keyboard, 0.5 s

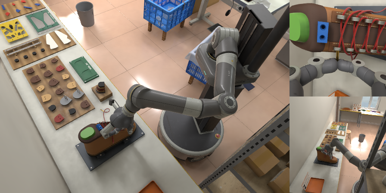R -119 932 415, -49 83 -25, 63 54 56, 0, tips 0 -12 158, 30 116 164, 0 8 160, -30 117 163. Base. Camera 1128, 4 82 57, 100 -5 0

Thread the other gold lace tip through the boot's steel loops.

> d12 r2 s14 k4 l5 index 0 -6 3 ring 0 -4 2
